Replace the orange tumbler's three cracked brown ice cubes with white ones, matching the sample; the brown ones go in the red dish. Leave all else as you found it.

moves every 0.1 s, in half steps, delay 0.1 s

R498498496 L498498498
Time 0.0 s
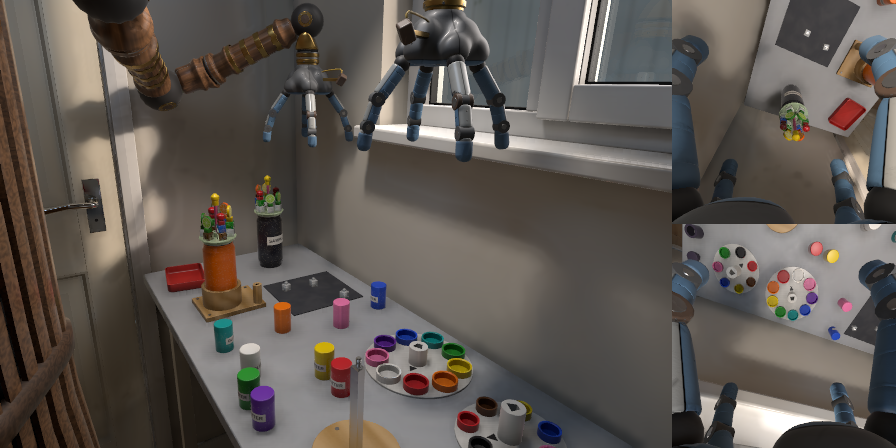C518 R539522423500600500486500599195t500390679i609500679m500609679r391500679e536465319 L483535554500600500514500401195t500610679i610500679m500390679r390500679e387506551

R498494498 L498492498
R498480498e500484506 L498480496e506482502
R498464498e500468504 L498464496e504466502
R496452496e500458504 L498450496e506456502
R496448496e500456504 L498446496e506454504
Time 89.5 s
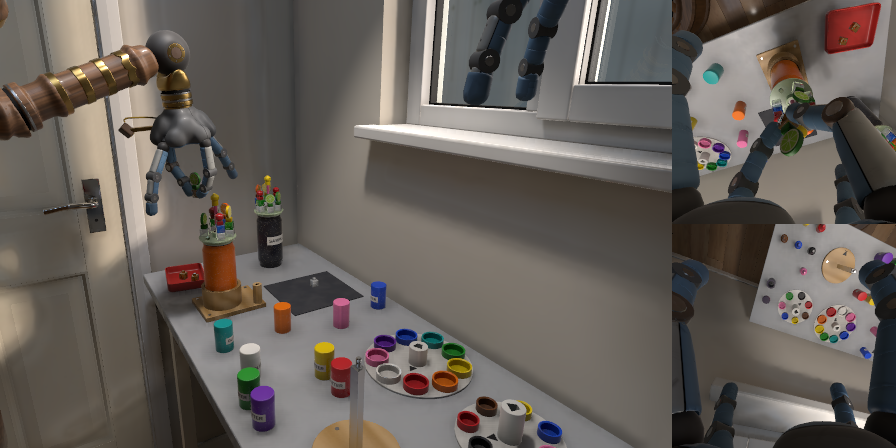C518 R559502355500600500486500599195t500390679i609500679m500609679r391500679e556445252 L423554493507599512414500551013t500517679i615500677m500485677r381500676e349516414

L439504588496494500500m500510494
L439530586496494502500
L448560574498494502500t500492496r501500500
L456584561498492504500e519512519
L464600547498492504500t500493496m501510495e527520515
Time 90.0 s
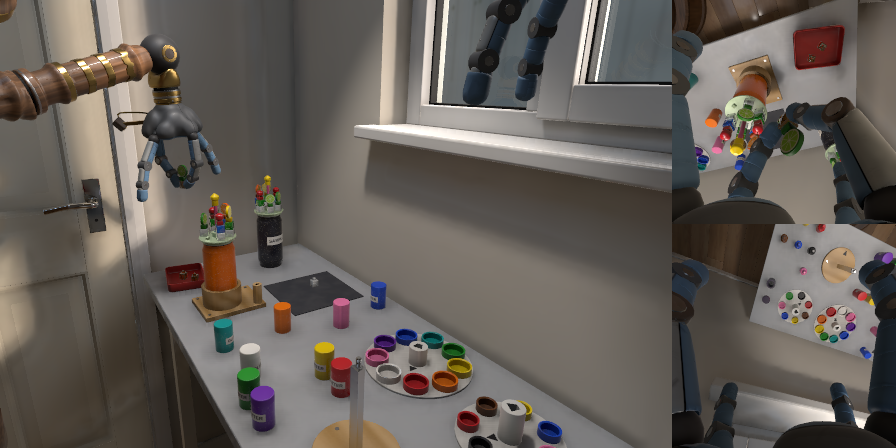C518 R559502355500600500486500599195t500390679i609500679m500609679r391500679e556445251 L408563515505600507412501547013t500517679i615500677m500484677r384500677e350512424

L471608539498494504500e526520513
L475612533498494504500e531522515
L477612529498492502500e535524517
L481612525498492502500e537522519
L483610521498494504500e537520523
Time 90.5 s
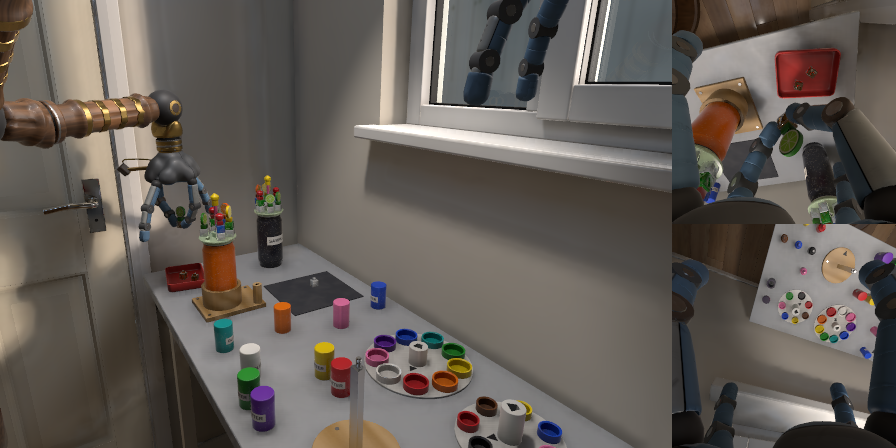C518 R559502355500600500486500599195t500390679i609500679m500609679r391500679e556445251 L401593525503600502409502541013t500517678i615500677m501484678r385500677e359517429

L487594516500496504500e535518521
L490574512500496502500e529514517
L492550506e520510511
L494530502
L496512500
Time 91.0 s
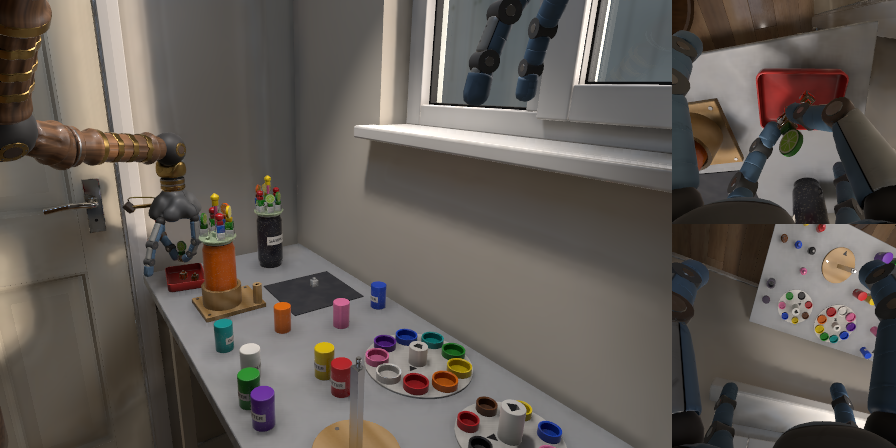C518 R559502355500600500486500599195t500390679i609500679m500609679r391500679e556445251 L398614530501600500407501537013t500517678i615500677m501484678r385500677e365520433

hold
hold
hold
L498506498
L498514496502500500500
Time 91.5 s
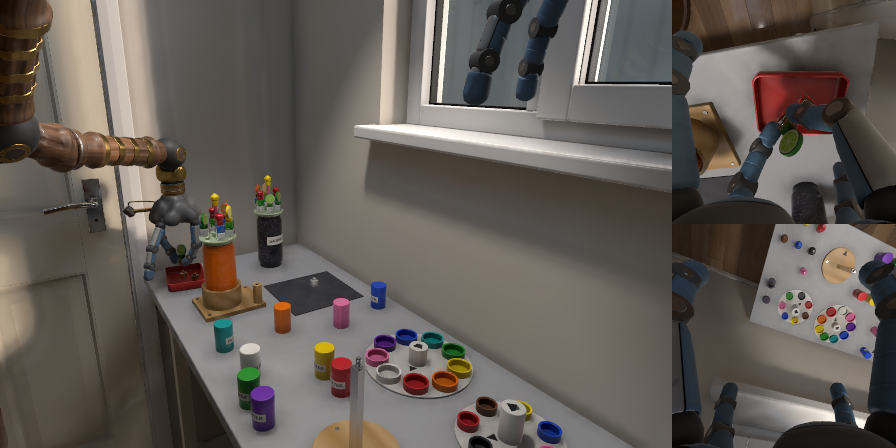C518 R559502355500600500486500599195t500390679i609500679m500609679r391500679e556445251 L398615530501600500407500537013t500517678i615500677m501484678r384500677e365520433

L500528496
L502540496504502500500
L502542498
L500536498m499510495
L498524498
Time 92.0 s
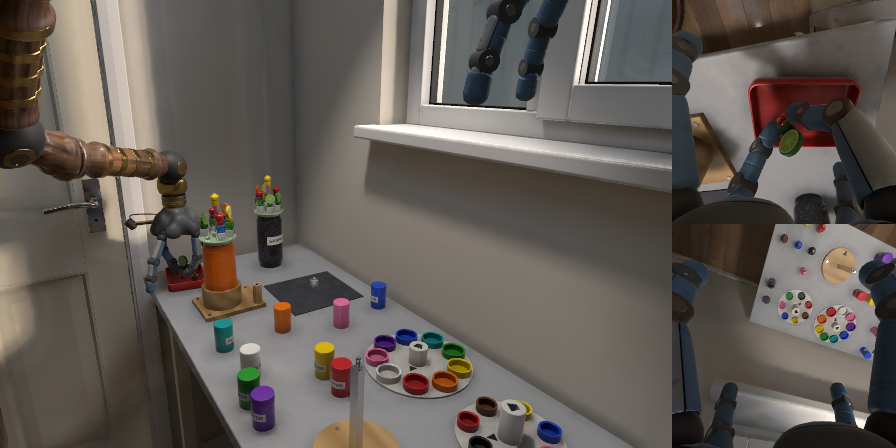C518 R559502355500600500486500599195t500390679i609500679m500609679r391500679e556445251 L399625530501600502408500538013t500517678i615500677m501484678r384500677e368523433

L498514498
L498506498
L498502498
L498500498
hold
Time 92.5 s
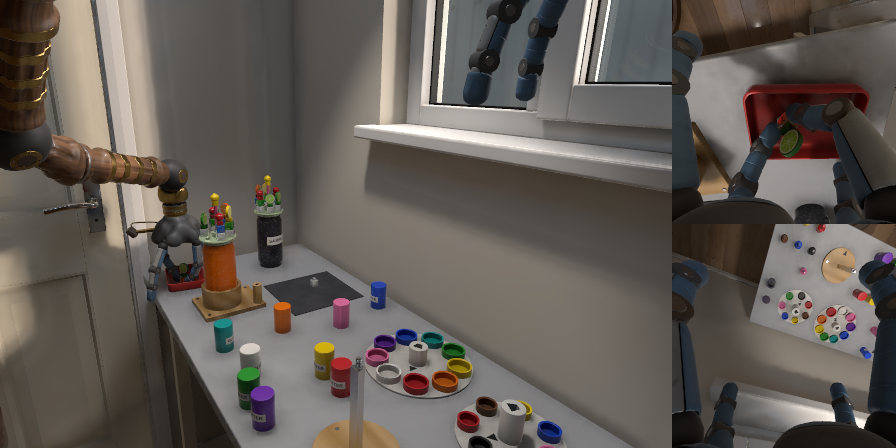C518 R559502355500600500486500599195t500390679i609500679m500609679r391500679e556445251 L398628530501600502408500538013t500517678i615500677m500484678r384500677e369523433

hold
Lt500496498m500505497
Lt500501500m500501500
Lm500499500
Lt500502500m500498500
Lt500502500m500498500
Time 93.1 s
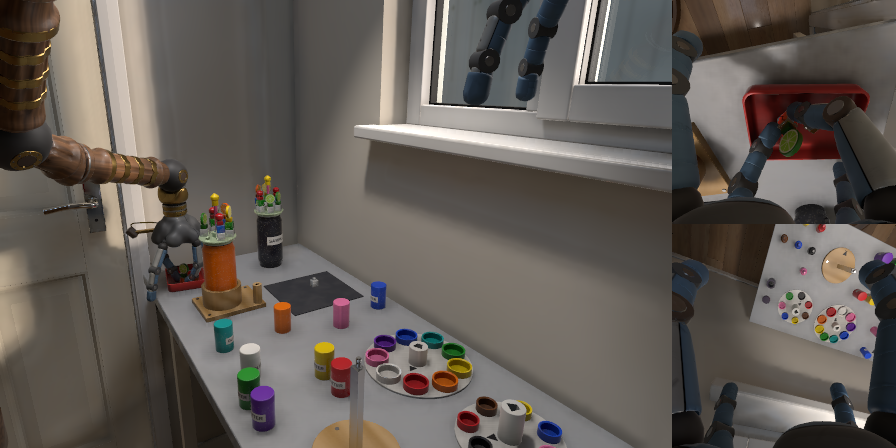C518 R559502355500600500486500599195t500390679i609500679m500609679r391500679e556445251 L399628530500600502408500538017t500519679i615500677m500482678r384500677e369523433

Lt500503500i502500499m500497500r498500499
Lt500508500i514500493m500492500r486500493
Li517500491m500492500r479500489
Li521500488r480500488
Lt500502500i518500488r485500489
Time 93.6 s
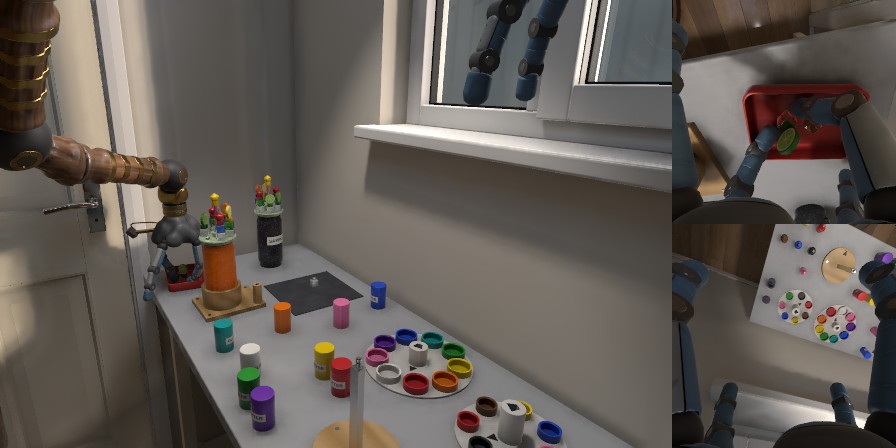C518 R559502355500600500486500599195t500390679i609500679m500609679r391500679e556445251 L399628530501600502408500538033t500527679i632500668m500474678r364500666e369523433

L498494498i513500490r494500495
L498488498498498500500
L500478498i503500497
L500466502498498502500i504500496r495500496
L500468504r495500496
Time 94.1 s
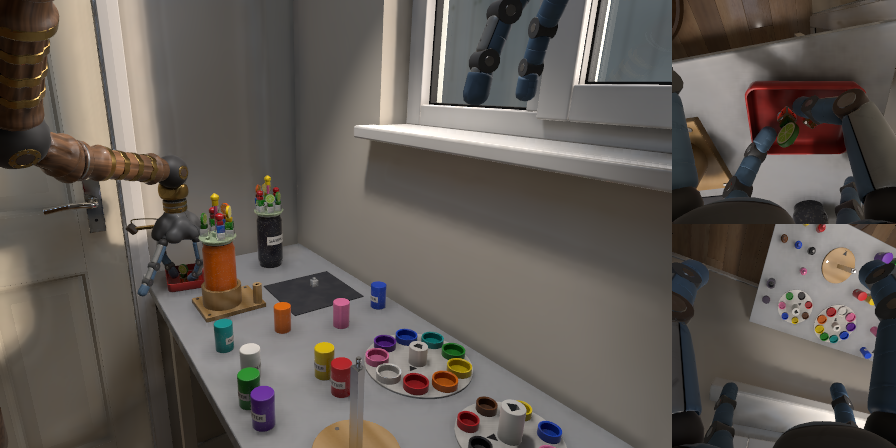C518 R559502355500600500486500599195t500390679i609500679m500609679r391500679e556445251 L399624530500600501407499537035t500527679i642500661m500473678r361500664e368522434

L500478504498500500500r495500496
L500488502r495500496
hold
hold
Lr498500498
hold
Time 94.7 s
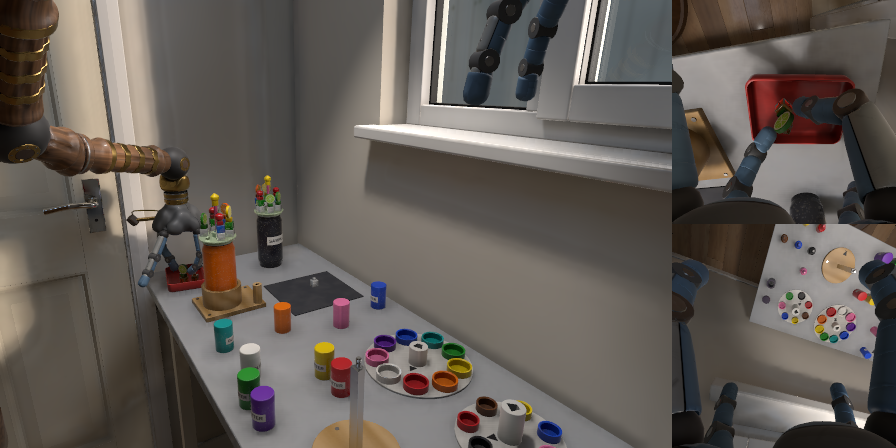C518 R559502355500600500486500599195t500390679i609500679m500609679r391500679e556445251 L399621531500600500407500537035t500527679i642500661m500473678r356500659e368521435

Lt500496500i504500497m500504500r498500498
hold
Lt500496500
Lt500496500m500504500
Lt500496500m500504500
Lt500499500m500501500
Lt500497498i496500503m500505497r500500499
Li493500506r503500503
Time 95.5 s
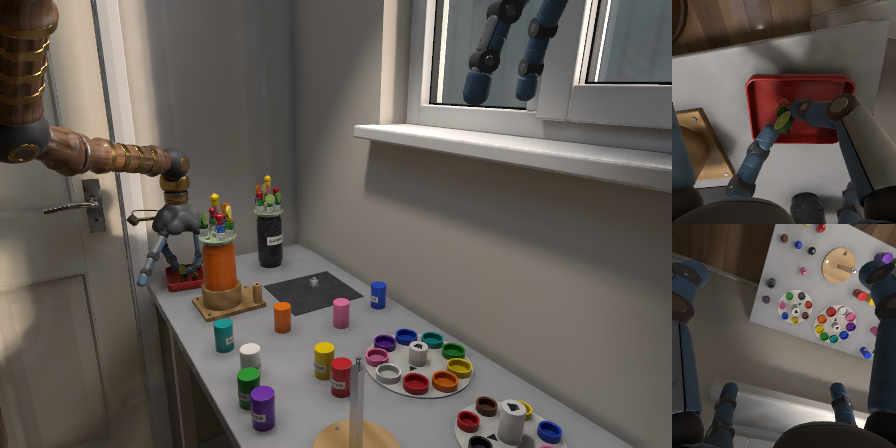C518 R559502355500600500486500599195t500390679i609500679m500609679r391500679e556445251 L399621531500600500407500537026t500522679i646500658m500477679r357500660e368521435

L500496498t500495498i492500506m500507497r505500504
L500492498i492500506r504500503
L498490498i492500506e504504500
L498486498i492500505r505500503
L500476498i492500505r505500503
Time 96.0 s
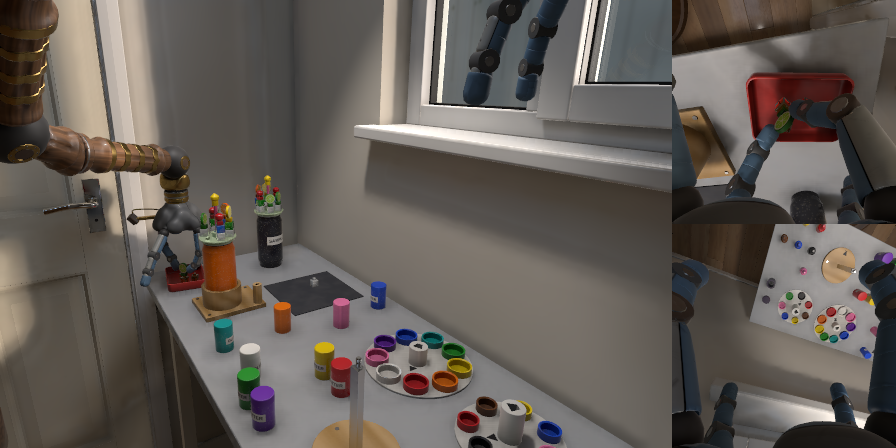C518 R559502355500600500486500599195t500390679i609500679m500609679r391500679e556445251 L399620531500600500407500537024t500522679i634500667m500478679r363500665e368521435

L502458502i494500504r505500504
L512434510r506500504
L523408517r504500503
L529392521r499500499
L531384523r499500499e495466536
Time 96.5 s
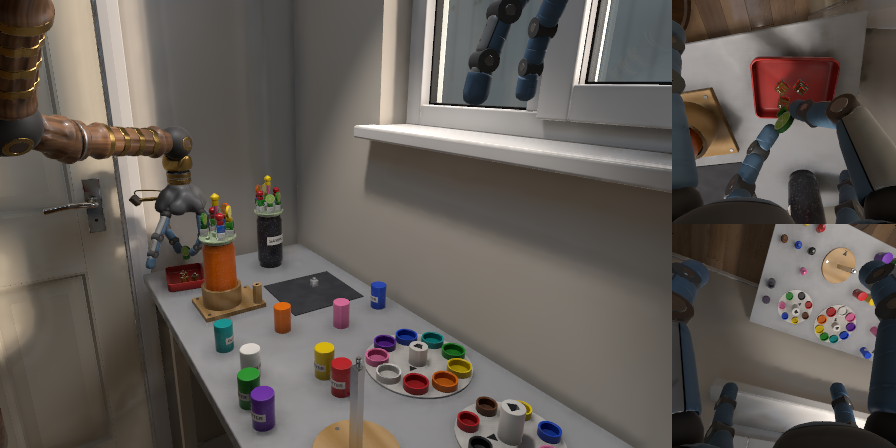C518 R559502355500600500486500599195t500390679i609500679m500609679r391500679e556445251 L403602534499600501407499537024t500522679i627500671m500478679r371500671e364515439

L535382525
L539384525
L549388518r503500501
L560394514
L574404508500498498500e528470551
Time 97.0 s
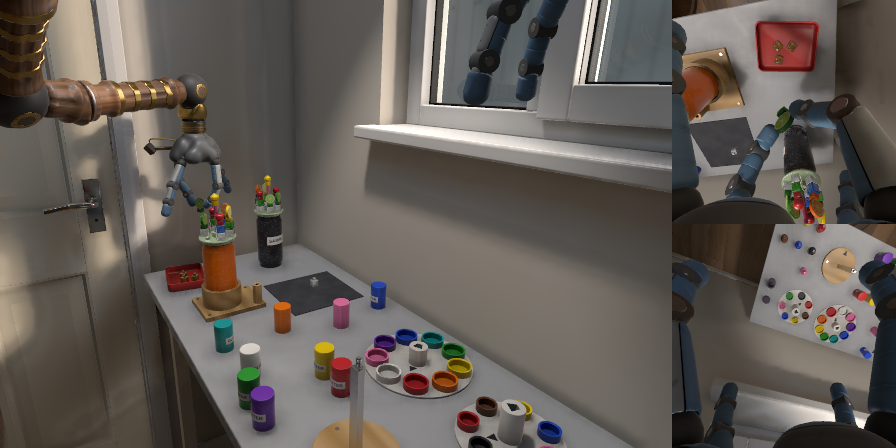C518 R559502355500600500486500599195t500390679i609500679m500609679r391500679e556445251 L415571540499600501407499537024t500522679i627500672m500478679r372500671e364504450

L590418499500494498500e540480549
L602438491500488500500e548490546
L608456485498478500500e555498544
L609472478498472500500e563508538
L609484474500470498500
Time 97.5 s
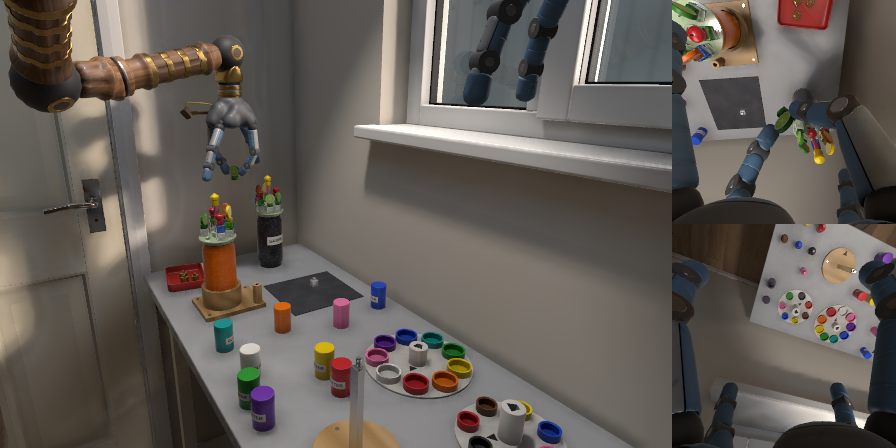C518 R559502355500600500486500599195t500390679i609500679m500609679r391500679e556445251 L442554539499600500403499524024t500522679i627500672m500478679r373500671e377502462

L611500470500470498500
L609516470500470500500
L601536473500470500500
L591558473500470498500e572540500
L577576477502470498500e566546490
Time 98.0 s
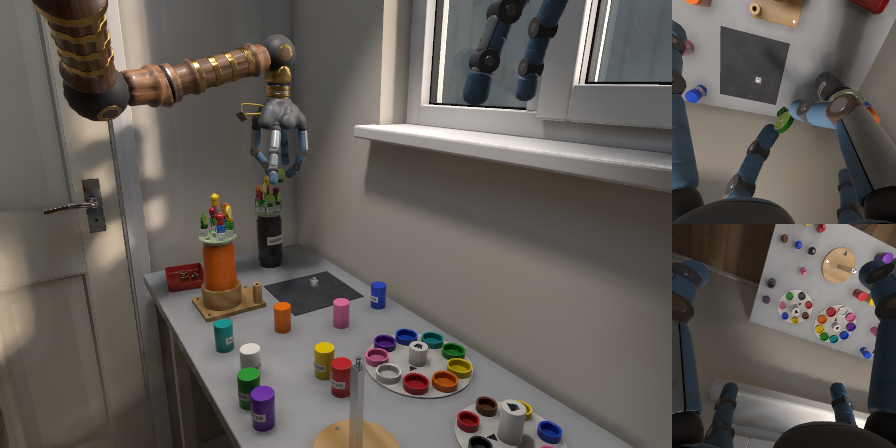C518 R559502355500600500486500599195t500390679i609500679m500609679r391500679e556445251 L471559532499600500400499495024t500522679i627500672m500478679r373500671e395509466

L561590480502470500500e558544484
L546600485502470500500e549542480
L532608489502470498500e543540475
L520610493502470498500e539538473
L512610494502470498500e537536475
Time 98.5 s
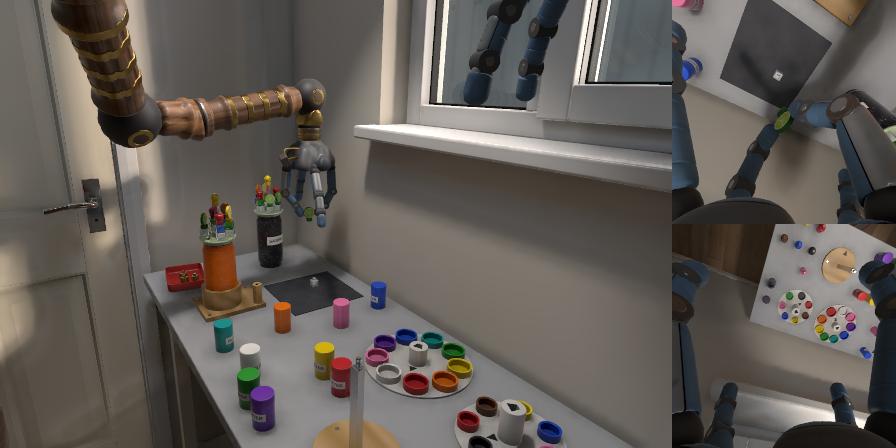C518 R559502355500600500486500599195t500390679i609500679m500609679r391500679e556445251 L486586528499600499406499466024t500522679i627500672m500478679r373500671e408520460

L506602496502476498500e531530477
L500588498502486500500e527522483
L496564498502492500500e520514489
L496540498
L496520500
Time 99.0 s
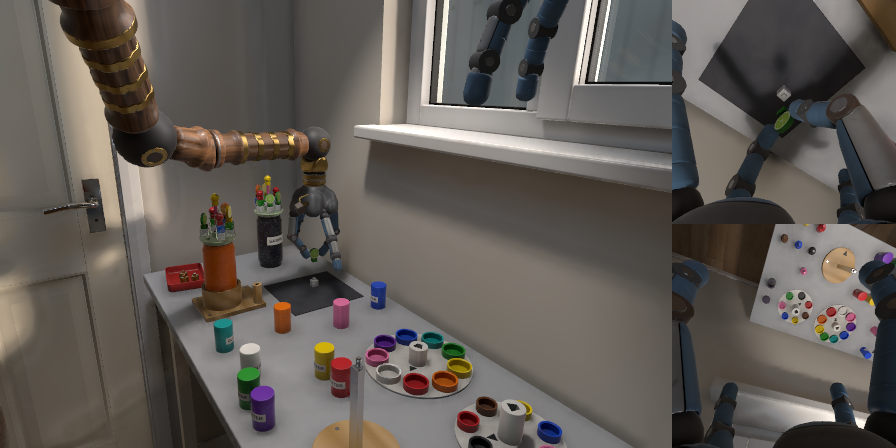C518 R559502355500600500486500599195t500390679i609500679m500609679r391500679e556445251 L488610528499600499413499451024t500522679i627500672m500478679r373500671e414526456

hold
hold
hold
hold
L498504498
